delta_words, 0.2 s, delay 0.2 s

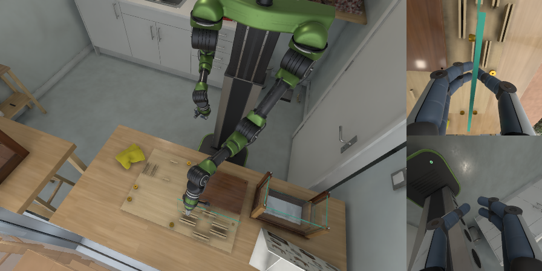R 50 1147 928, -18 90 39, -73 -39 57, 13, tips 0 -16 146, 12 14 147, -12 15 146. L 5 1073 277, -2 100 -4, -33 -4 -94, 0, tips 0 6 145, 12 -9 146, -12 -9 146. Base. Camera 2038, 5 83 55, 100 -6 0

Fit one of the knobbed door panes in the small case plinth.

R right 1 up 2 near 14 tipnear 2 ccw 4 tipright 1 open 8t500496500i500505500m500505500 L up 4 near 1 tipaway 4 tipright 1 open 1t500475484i500520490m500521489 B500500500
